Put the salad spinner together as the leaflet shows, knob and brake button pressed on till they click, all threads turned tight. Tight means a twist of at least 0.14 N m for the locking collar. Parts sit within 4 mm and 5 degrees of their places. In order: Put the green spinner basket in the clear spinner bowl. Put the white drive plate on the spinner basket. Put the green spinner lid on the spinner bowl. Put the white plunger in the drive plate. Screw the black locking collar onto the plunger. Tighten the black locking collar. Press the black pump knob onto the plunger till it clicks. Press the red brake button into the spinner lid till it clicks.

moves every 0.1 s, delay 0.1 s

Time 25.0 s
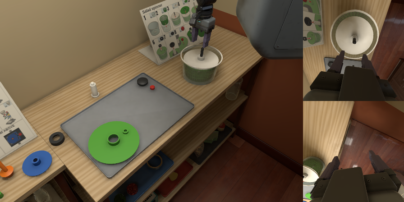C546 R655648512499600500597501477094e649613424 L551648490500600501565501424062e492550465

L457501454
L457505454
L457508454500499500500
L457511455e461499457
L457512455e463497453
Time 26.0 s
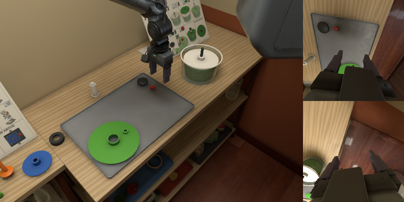C546 R655648512499600500597501477094e649613424 L503658440500600500567500426066e448548417

L458517456500499500500
L459518456
L459518457
L458518457500499500500
L459518457
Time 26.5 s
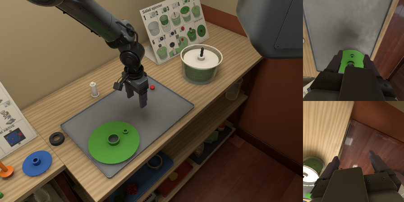C546 R655648512499600500597501477094e649613424 L479668416500600500569500427066e442540387

L459519457e502487486
Re500499499 L460519458501499500500e500490499
L462518460e500495505
L471514469e500500507
L481509481
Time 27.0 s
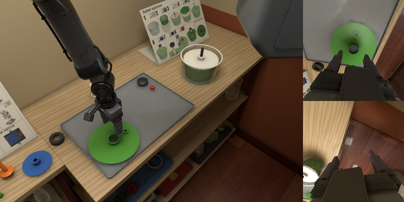C546 R655648512499600500597501477094e649613424 L457678392500600500570500428066e442534381

L492504492
L498501497
hold
hold
hold
L503505503
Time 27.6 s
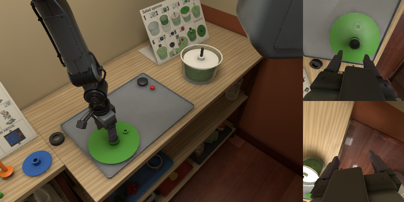C546 R655648512499600500597501477094e649613424 L454679389500600500570500428066e442535382

L505511505
L507520507
L508527507
L506528506
L502524503500500500474
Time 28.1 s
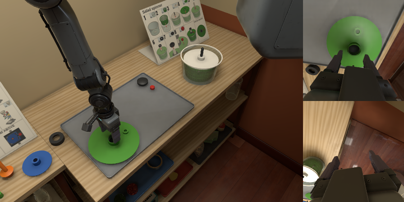C546 R655648512499600500597500477094e649613424 L457688392500600500570500428066e442543389

L500517500
L500511500
L500506500
hold
hold
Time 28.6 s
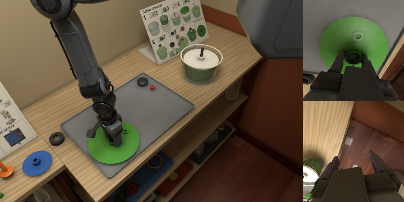C546 R655648512500600500597500477094e649613424 L457696393500600500569500428049e443552395

hold
hold
L500489500
L502478502500499500500
L511468512500498500500
L523463525500498500500
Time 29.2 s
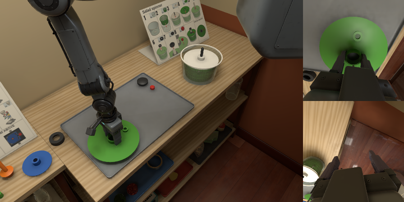C546 R655648512499600500597501477094e649613424 L458692393500600500570500429048e443547392

L531464534500498500500
L536469538500498500500
L539474540500497500500
L539476542500497499500
L539478542499498499500
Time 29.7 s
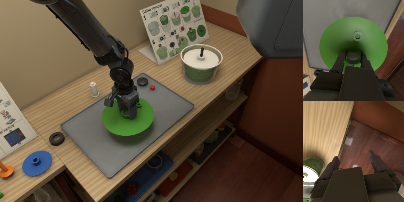C546 R655648512499600500597500477094e649613424 L475674411499600500573501432048e442539388

L540480542499498500500
L541482543500497500500
L540483543500497500500
L540484543500498500500
L541485543500498500500
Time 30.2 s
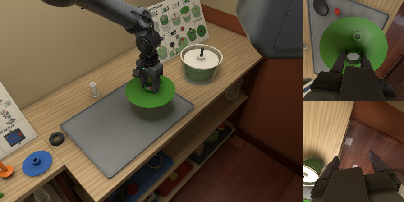C546 R655648512500600500597500477094e649613424 L497662434500600500577500436048e444549404

L541487543500497500500
L541488544500497500500
L542489544500497500500
L542490544500497500500e535506552
L542492544500498500500e539491555
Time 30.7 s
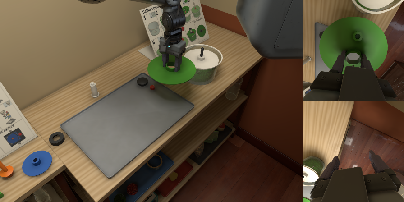C546 R655648512500600500597500477094e649613424 L521655458500600500580500440048e458560432

L542493544500498500500e543489551
L542494544500497500500e545488545
L542496544500497500500e546492538
L540499544501498500500e546499530
L538502540501498500500e545503524
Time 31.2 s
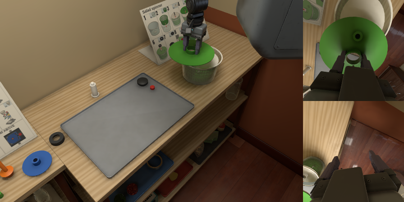C546 R655648512500600500597500477094e649613424 L545652483500600499583500444048e482555458

L530502531501498500500
L520501520
L509501510
hold
hold
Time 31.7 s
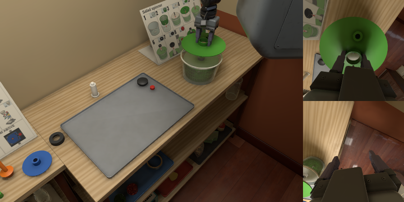C546 R655648512500600500597500477094e649613424 L559653497500600500584500446048e499556466

hold
hold
L499506499
L498513499
L499521499
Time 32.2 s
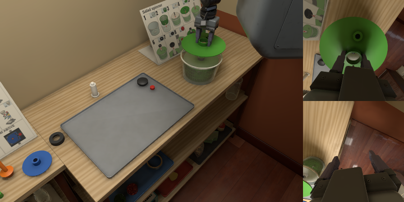C546 R655648512499600500597501477094e649613424 L559654497500600500584500446048e499557466

L500526500
L500523500
L500516500
L500509500
L500505500
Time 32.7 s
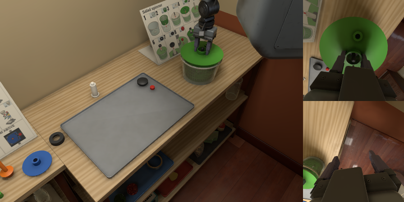C546 R655648512499600500597500477094e649613424 L558666497500600500584500446048e501563465

L500503500
L500503500
L500504500
L500504500
hold
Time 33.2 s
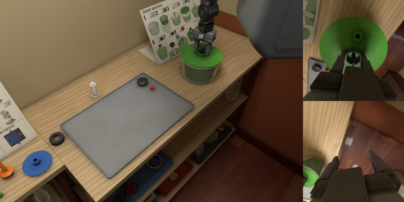C546 R655648512499600500597500477094e649613424 L558668497500600500584500446048e502565465

hold
hold
L500500500500500500510
L500500500500500500509
hold
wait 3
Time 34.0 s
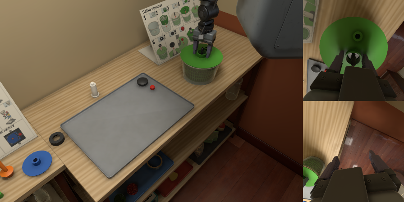C546 R655648512499600500597501477094e649613424 L558669497500600500584500446057e502565465

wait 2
L500490500e499492503
L500477500
L496463501
L490456497499500500491
L473462493
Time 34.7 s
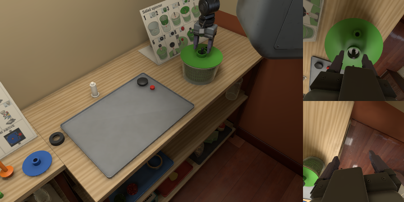C546 R655648512499600500597501477094e649613424 L558659497500600501584500446057e499560466

L457474488500501500500e460472487
L446487484e454475479
L441496483499501500500e452485471
L440503482499502500500
L441506482
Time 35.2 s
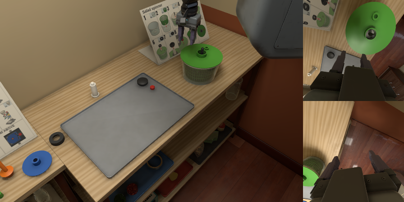C546 R655648512499600500597501477094e649613424 L534647490500600500583500445048e477548456

L441509482500501500500
L442511483500501500500
L442512483500501500500
L441513483500501500500
L442514483500501501500
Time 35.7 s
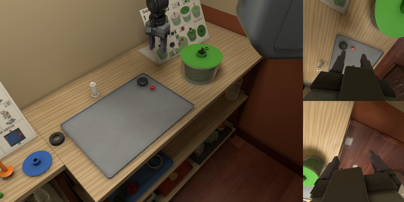C546 R655648512499600500597501477094e649613424 L501652481501600500582500443048e456547435

L443515483500501501500
L443515484500501500500
L442515484500501500500
L443516484500501500500
L443517483500502500500
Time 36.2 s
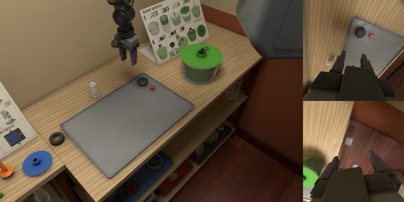C546 R655648512499600500597501477094e649613424 L469660472500600500581500441048e447547417

L443518483e497499490
L444518484
L445518485501501500500
L449517485
L461513488500501501500
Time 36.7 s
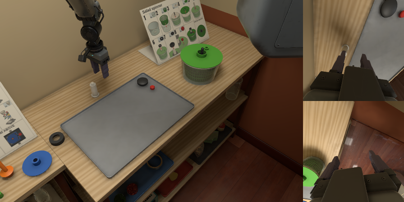C546 R655648512499600500597501477094e649613424 L437670463501600500579499439048e446547411

L474509493
L488504497
L496501499
L500500500
L500500500500500500500
